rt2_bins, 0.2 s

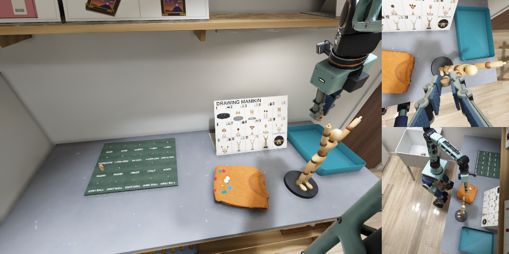R 453 -233 1209, 28 -29 -92, 30 -88 37, 18. Base. Head 3 39. Camera 6 139 1492, 78 4 -63, 5 -100 0

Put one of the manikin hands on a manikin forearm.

0 128 117 126 126 128 128 255 128 128 128 128 128
